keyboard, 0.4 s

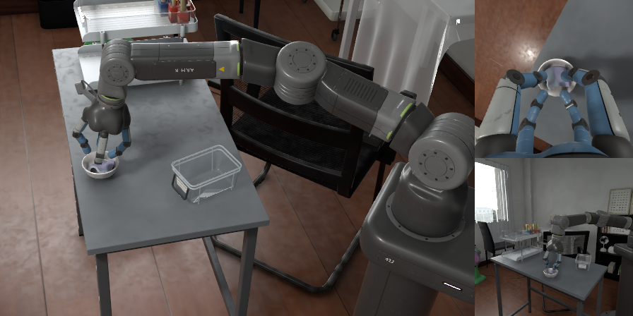R -240 994 1185, -22 98 5, 97 21 7, 36, tips 0 -26 147, 27 0 147, 0 26 147, -26 0 147. Camera 1061, 5 64 77, 100 -7 0

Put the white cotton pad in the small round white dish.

> d32 r60 s9
